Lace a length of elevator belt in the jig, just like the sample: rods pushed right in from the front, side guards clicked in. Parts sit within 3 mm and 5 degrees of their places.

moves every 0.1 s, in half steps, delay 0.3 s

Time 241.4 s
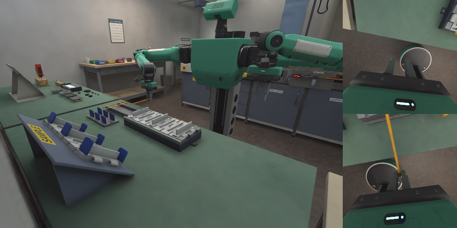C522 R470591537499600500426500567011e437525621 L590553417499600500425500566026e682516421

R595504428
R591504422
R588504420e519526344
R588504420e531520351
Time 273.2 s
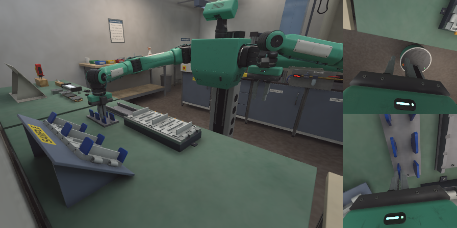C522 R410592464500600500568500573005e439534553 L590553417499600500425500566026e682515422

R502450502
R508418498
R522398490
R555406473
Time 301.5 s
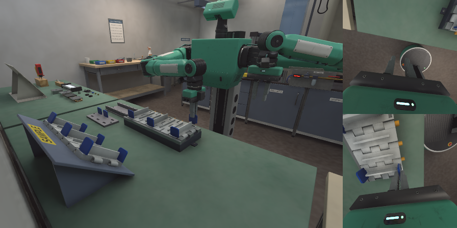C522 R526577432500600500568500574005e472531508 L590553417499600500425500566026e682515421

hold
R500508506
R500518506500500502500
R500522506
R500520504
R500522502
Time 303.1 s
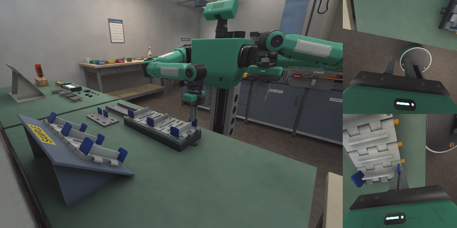C522 R526582433499600500568501574005e472533508 L590553417499600500425500566026e682515421

hold
hold
R500494504
R500478504
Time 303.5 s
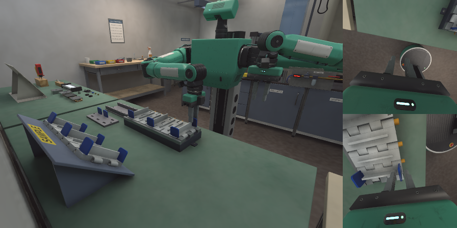C522 R526582432499600500568500574026e472533508 L590553416499600500425500566026e682515421

R494458506
R462448519
R425446535
R397462546e433492559
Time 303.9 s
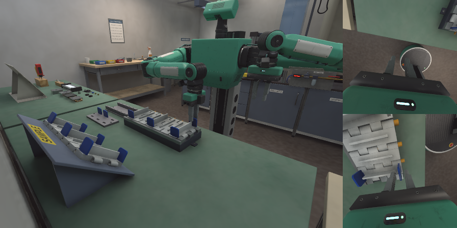C522 R526579433499600500568501574026e471531508 L590553417499600500425500566026e682515421

R387480550
R387494550
R387496550
R387498552
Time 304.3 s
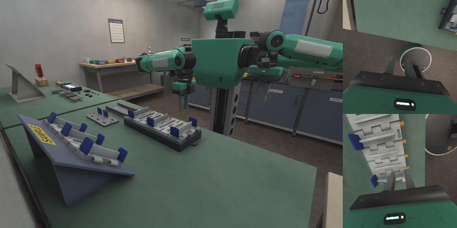C522 R508570440499600500568501574026e457528520 L590553417499600500425500566026e682515421

R385498552
R383500552
R383500550
R385498550
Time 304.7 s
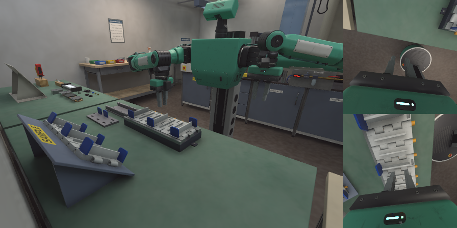C522 R487569450499600500568501574026e447527533 L590553417499600500425500566026e682515422

R385498550500500500500
R387498550
R385498552
R385498552
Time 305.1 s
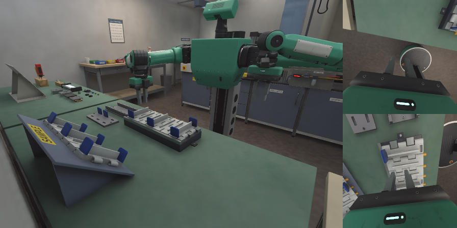C522 R458569462500600500568501574026e437527554 L590553417499600500425500566026e682515422

R385500550
R387506550
R387516550
R397536546
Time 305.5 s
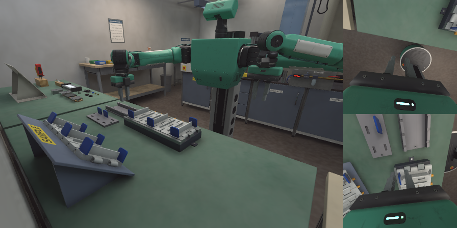C522 R433569473500600500568500574026e434526567 L590553417499600500425500566026e682515422

R413552540
R446554525
R478546512
R498530502
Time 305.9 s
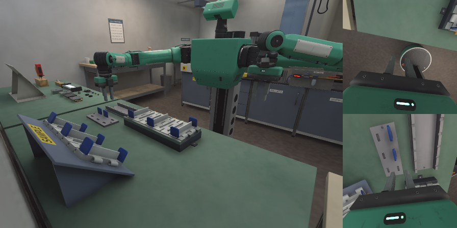C522 R410575483500600500568500574026e433528574 L590553417499600500425500566026e682515422

R502512500
hold
R502500502
hold
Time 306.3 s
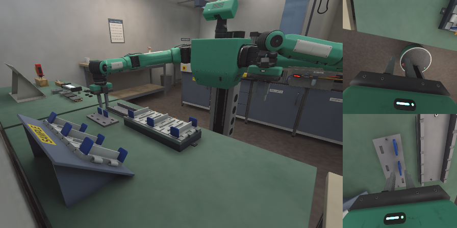C522 R404584485500600500568500574026e433531574 L590553417500600500425500566026e682515422

hold
R502514502
R502528502
R502534500500500498500
R502530500
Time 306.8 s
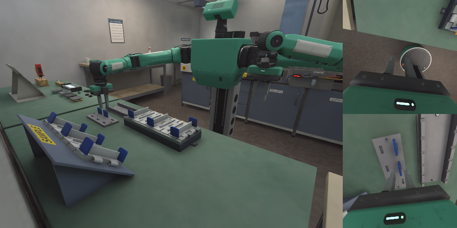C522 R404584485500600500568501574026e433531574 L590553417499600500425500566026e682515422

R502518502
hold
hold
R502498502500500500474
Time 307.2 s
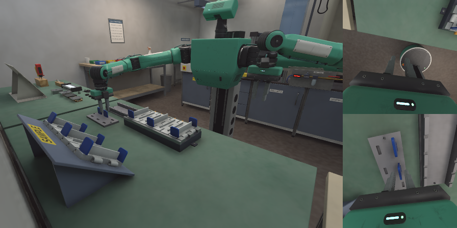C522 R405592485501600500568500574026e433534574 L590553417500600500425500566026e682515422

hold
hold
hold
hold
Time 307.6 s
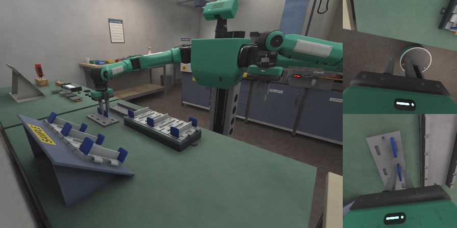C522 R405592485501600500568500574006e433534574 L590553417499600500425500566026e682515422

hold
R500480502
R500458502
R506426500
R516404498
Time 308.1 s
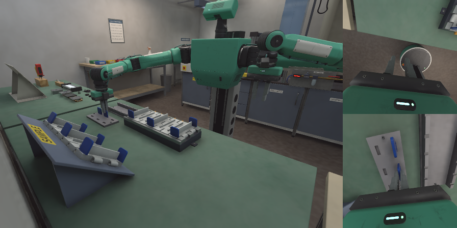C522 R405591485501600500568500574005e433533574 L590553417500600500425500566026e682515422

R546408491
R576426481
R599452474
R611472470
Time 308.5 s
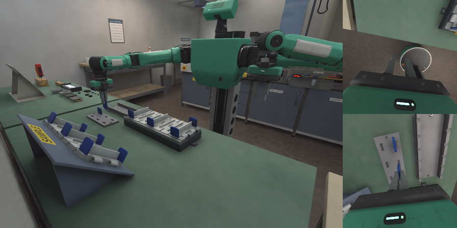C522 R409573484500600499568500574005e432527574 L590553417500600500425500566026e682515422

R615486470
R613494470
R613498470500498500500
R615498470
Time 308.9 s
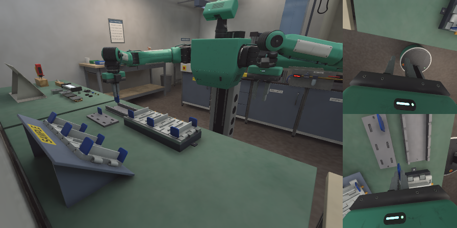C522 R432566477500600500568500574005e433525569 L590553417500600500425500566026e682515422

R617500470
R613500470
R613500472
R615500472e525498434
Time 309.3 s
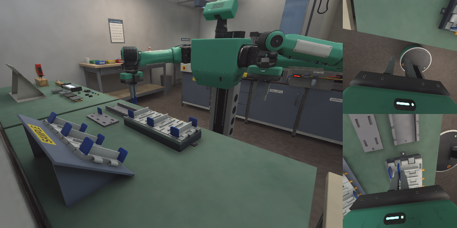C522 R457566470499600500567500574005e436526559 L590553417500600500425500566026e682515422

R613504472
R609508472
R599528474
R576544479
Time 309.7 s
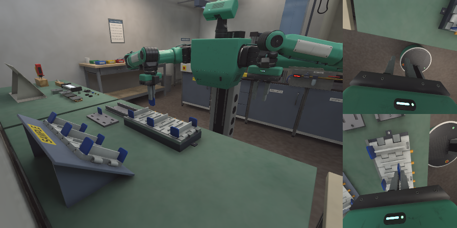C522 R482566463499600500567500574005e441526545 L590553417499600500425500566026e682515422

R544548491
R512540500
R500524504
hold
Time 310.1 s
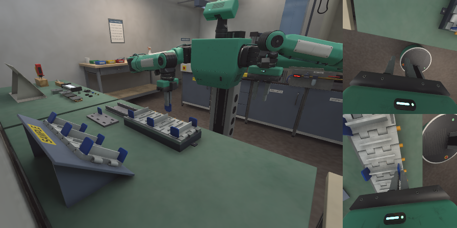C522 R498575458499600500567500574005e447531534 L590553417499600500425500566026e682515421

hold
hold
hold
hold
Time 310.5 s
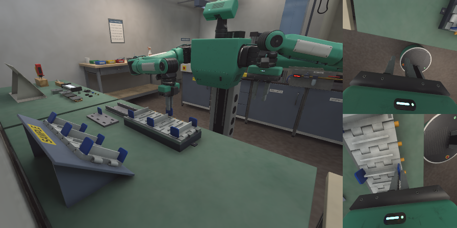C522 R498578458500600500567500574005e447533535 L590553417499600500425500566026e682515421

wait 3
R500508502
R498516502
R498520502
R500520504
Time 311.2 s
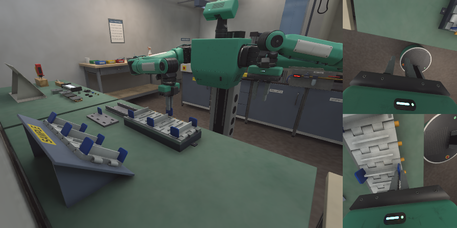C522 R498578458500600500567500574005e447533535 L590553417499600500425500566026e682515422

R500522504
R500524504
R500526502
hold
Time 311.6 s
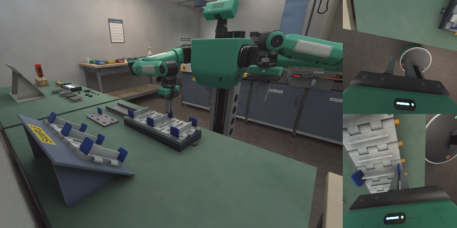C522 R498582458500600500567500574005e447535535 L590553417499600500425500566026e682515422

hold
R498518502
R498512502
R498506502
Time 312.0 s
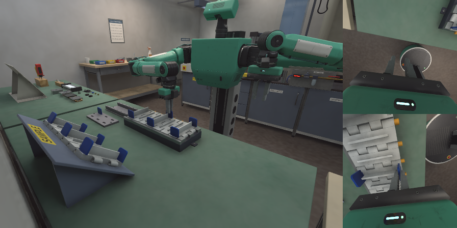C522 R498582458500600500567501574005e448535535 L590553417499600500425500566026e682515421

R500500502500500500521
hold
hold
hold
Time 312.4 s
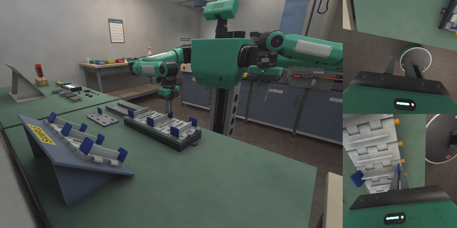C522 R498582458500600500567500574011e447535535 L590553417499600500425500566026e682515421

R500494506
R500478504
R494460506
R464448515
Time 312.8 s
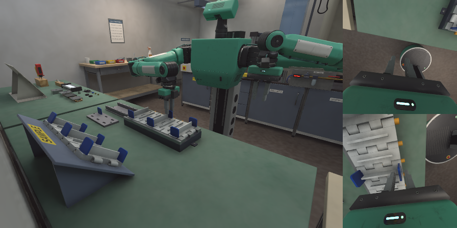C522 R498582458500600500567500574026e447535535 L590553417499600500425500566026e682515422

R429446527
R405462538
R391478542
R385492542
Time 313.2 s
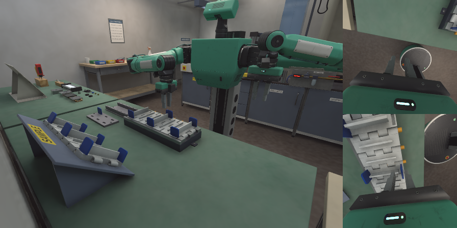C522 R490572461500600500567500574026e444530540 L590553417499600500425500566026e682515422

R387496542500500502500
R389498542
R387498544
R385500544
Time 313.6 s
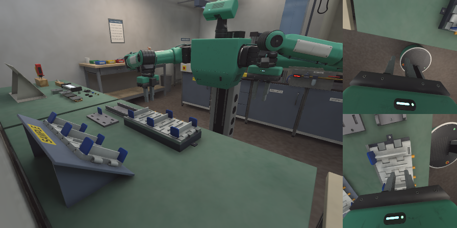C522 R466569470500600500567500574026e436527557 L590553417499600500425500566026e682515422

R385500544500502500500
R387498542
R389498542
R387498542
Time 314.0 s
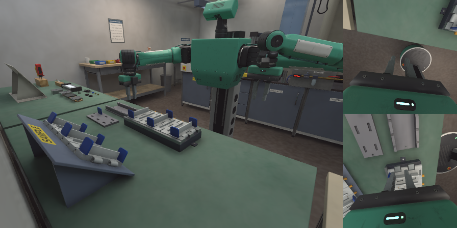C522 R444569478500600500567501574026e433527568 L590553417499600500425500566026e682515422

R385500544
R387506544
R389516542
R399538536
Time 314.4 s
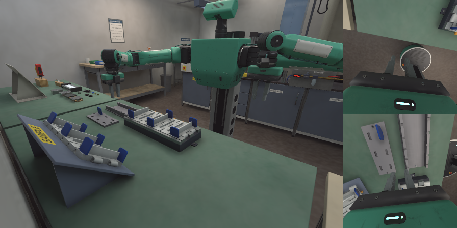C522 R416569488500600500567500574026e432525579 L590553417499600500425500566026e682515422

R415554532
R450554521
R482544508
R498528502
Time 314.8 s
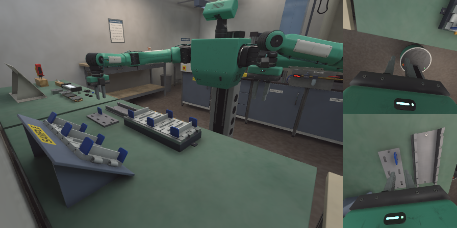C522 R394577496500600500567500574026e432527582 L590553417499600500425500566026e682515422

R502514502
hold
hold
hold
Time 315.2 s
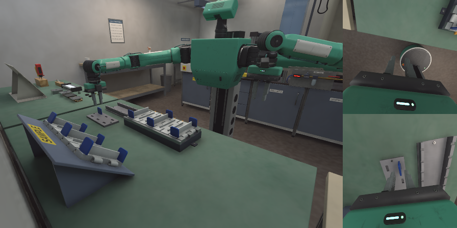C522 R392584497500600500567500574026e432530582 L590553417499600500425500566026e682515422

R502512500
R502528500
R502534500500500498500
R502530500
R504518500
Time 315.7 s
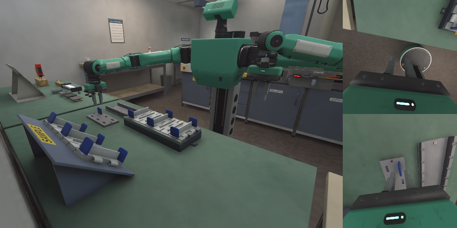C522 R392586497500600500567501574026e432531581 L590553417499600500425500566026e682515422

hold
R502498500
R500498502500500500474
hold
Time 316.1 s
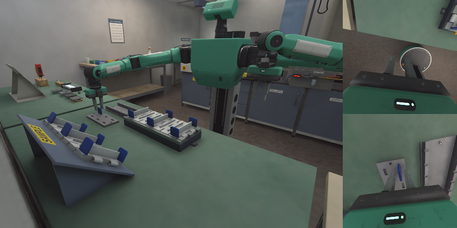C522 R392592497501600500567500574026e433533581 L590553417500600500425500566026e682515422

hold
hold
hold
hold
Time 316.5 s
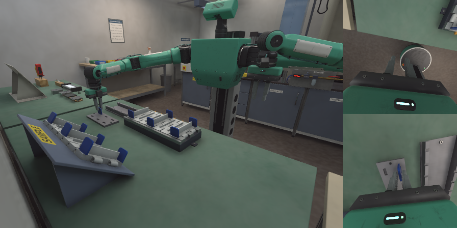C522 R392592497501600500567500574006e433533581 L590553417500600500425500566026e682515422

R502476500
R504452500
R510418500
R524398498
R558404493
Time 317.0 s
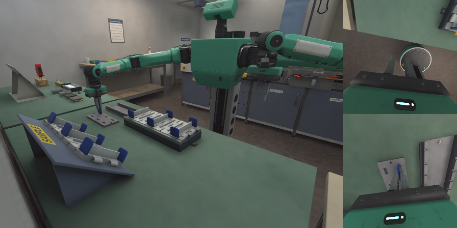C522 R392587497501600500567500574005e432531581 L590553417500600500425500566026e682515422

R592432488
R612458482
R622480480e500496498
R626494480e500496490
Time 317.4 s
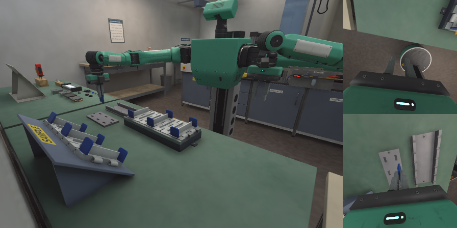C522 R404568495500600499567501574005e431525583 L590553417500600500425500566026e682515422

R626498480e502506480
R628500480500502500500e503508470
R626502480
R626506480
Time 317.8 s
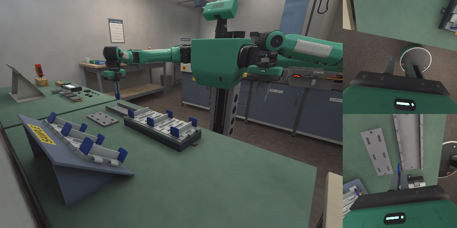C522 R430565490500600500567500574005e432524582 L590553417500600500425500566026e682515422

R624508480
R614528482
R596544486
R556550493
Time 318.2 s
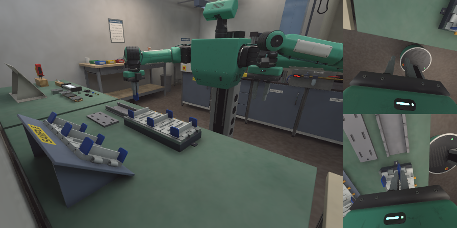C522 R458567485499600500568501573005e432526573 L590553417499600500425500566026e682515422

R518544500
R500526504
R498508504
hold
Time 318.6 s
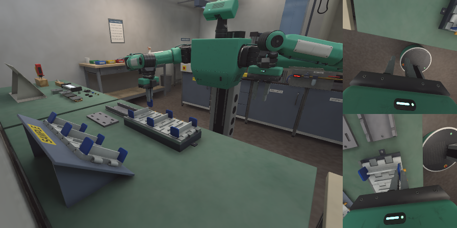C522 R471577482499600500568500573005e434532567 L590553417499600500425500566026e682515422

hold
hold
hold
hold
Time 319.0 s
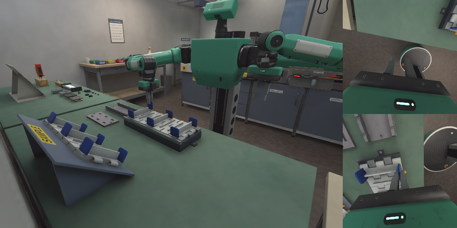C522 R471578482499600500568500573005e434532567 L590553417499600500425500566026e682515422

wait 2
R500508504
R498518504
R498522504
R498520502
R500522502
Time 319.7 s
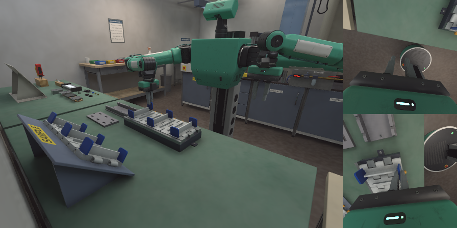C522 R471580483500600500568500573005e434533568 L590553417499600500425500566026e682515422

R500524502
R500526502500498500500
hold
hold
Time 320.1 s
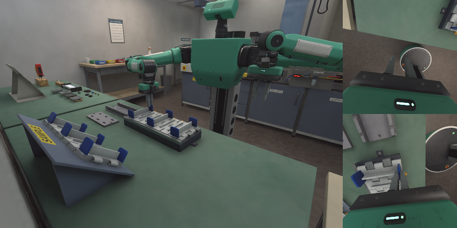C522 R470582483499600500568501573005e434534568 L590553417499600500425500566026e682515422

hold
R500518502
R500512502
R500506502
R500502502500500500521
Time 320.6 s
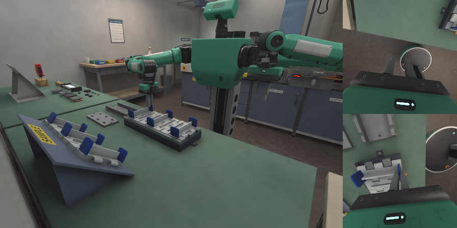C522 R470582483499600500568501574005e434535568 L590553417499600500425500566026e682515421

R500500502
hold
hold
R502496502
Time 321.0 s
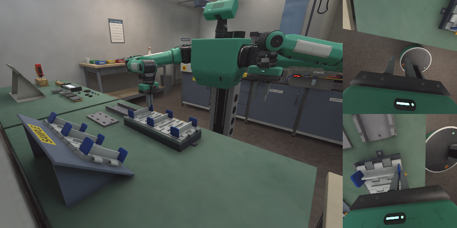C522 R470582483500600500568500573020e434535568 L590553417499600500425500566026e682515421

R500480502
R500460504
R500430506
R496406512
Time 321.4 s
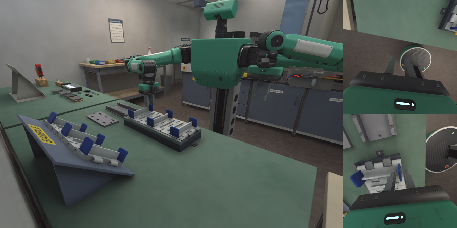C522 R470582483499600500568500574026e434534568 L590553417499600500425500566026e682515422

R485398530e492448518
R475404552e489446542
R467420567e487440568
R463436575e491448578 Le496502498
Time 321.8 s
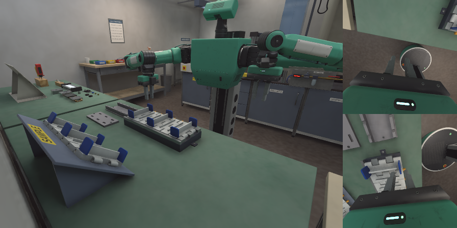C522 R470565484499600500568501574026e433525570 L590553417499600500425500566026e682515422

R469456561
R479472542
R490486520
R498496506
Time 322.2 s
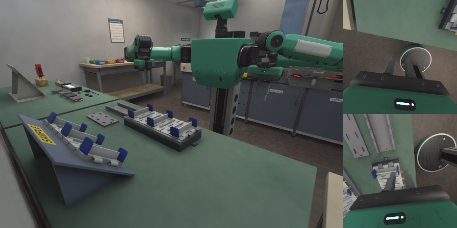C522 R463549499499600499568501574026e431515585 L590553417499600500425500566026e682515422

hold
hold
hold
hold
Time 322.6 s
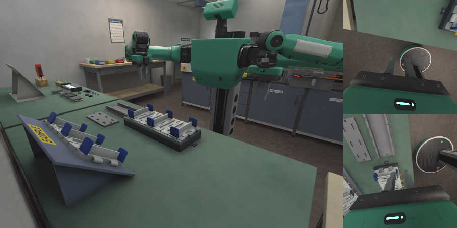C522 R461547502500600499568501574026e431515587 L590553417500600500425500566026e682515422

hold
hold
hold
hold
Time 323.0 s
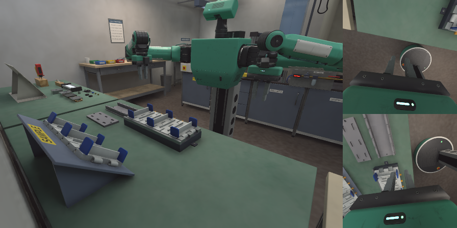C522 R461547502500600500568501574026e431515587 L590553417499600500425500566026e682515422

hold
hold
hold
hold
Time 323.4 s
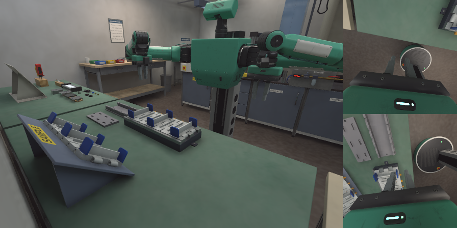C522 R461547502500600500568501574026e431515587 L590553417499600500425500566026e682515422

done
